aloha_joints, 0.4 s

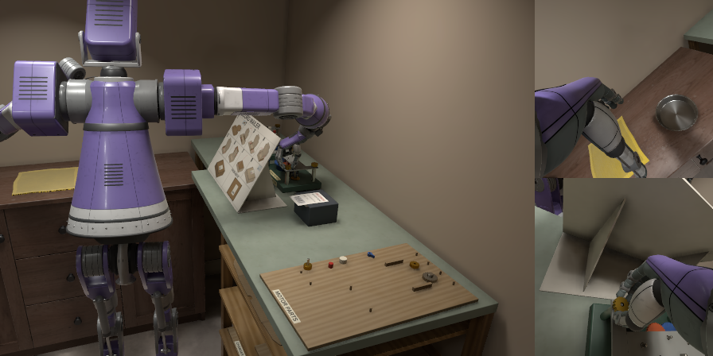R joints 100 89 -114 58 139 -84 -119, 272 -575 108, -1 -1 -100, 24 97 -1, 19, tips 14 30 124, 23 64 125, 6 63 125, -10 42 57. L joints 68 42 -41 116 44 -98 48, 496 175 245, 0 0 -100, -100 0 0, 96, tips 15 12 123, 21 -106 124, 4 -106 125, -13 -107 122. Torso joints 515. Base. Camera -1251 -187 725, 90 -18 -39, -18 -98 4
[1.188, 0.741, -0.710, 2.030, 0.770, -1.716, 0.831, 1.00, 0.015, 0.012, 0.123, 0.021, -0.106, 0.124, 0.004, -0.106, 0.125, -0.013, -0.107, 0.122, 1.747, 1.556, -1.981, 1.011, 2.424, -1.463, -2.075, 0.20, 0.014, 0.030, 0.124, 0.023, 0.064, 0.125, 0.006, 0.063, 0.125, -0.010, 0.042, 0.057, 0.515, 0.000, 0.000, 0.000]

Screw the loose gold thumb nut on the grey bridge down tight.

[1.185, 0.741, -0.712, 2.026, 0.768, -1.713, 0.829, 1.00, 0.015, 0.012, 0.123, 0.021, -0.106, 0.124, 0.004, -0.106, 0.125, -0.013, -0.107, 0.122, 1.819, 1.867, -1.966, 1.434, 2.289, -0.928, -1.322, 0.04, 0.016, 0.040, 0.121, 0.023, 0.060, 0.123, 0.006, 0.059, 0.123, -0.010, 0.042, 0.056, 0.516, 0.000, 0.000, 0.000]
